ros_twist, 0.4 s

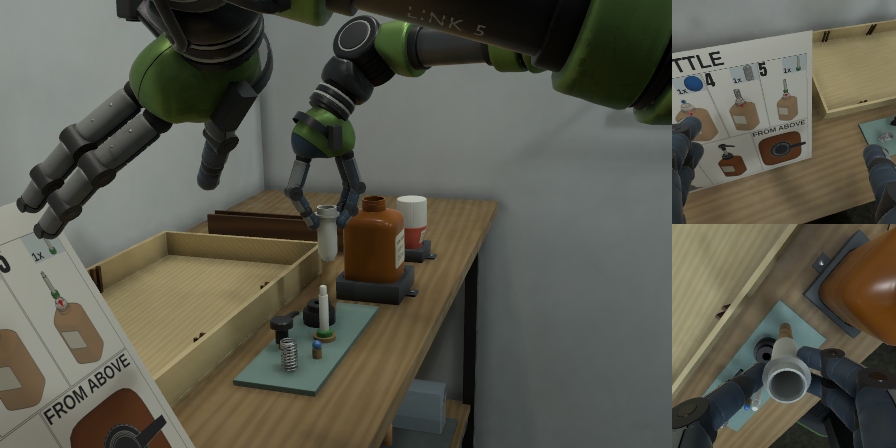R 591 -349 928, 0 0 -100, -75 -66 0, 21, tips 0 -19 146, 12 19 147, -12 18 147. L 593 144 1076, 62 -23 -75, -38 -93 -3, 126, tips 0 75 145, 12 -74 147, -12 -74 147. Base. Camera 313 616 1188, 25 -93 -26, -97 -26 -3

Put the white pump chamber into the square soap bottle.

right_twist: {linear: {x: 0.000, y: 0.000, z: 0.052}, angular: {x: 0.00, y: 0.00, z: 0.00}}
right_gripper: {position: 0.004}
right_thumb: {thumb_x: 0.000, thumb_y: 0.009, thumb_z: -0.006}
right_index: {index_x: 0.000, index_y: -0.006, index_z: -0.004}
right_middle: {middle_x: 0.000, middle_y: -0.004, middle_z: -0.004}
left_twist: {linear: {x: 0.000, y: 0.000, z: 0.000}, angular: {x: 0.00, y: 0.00, z: 0.00}}
left_gripper: {position: 0.126}
left_thumb: {thumb_x: 0.000, thumb_y: 0.000, thumb_z: 0.000}
left_index: {index_x: 0.000, index_y: 0.000, index_z: 0.000}
left_middle: {middle_x: 0.000, middle_y: 0.000, middle_z: 0.000}
cmd_vel: {linear: {x: 0.000, y: 0.000}, angular: {z: 0.000}}
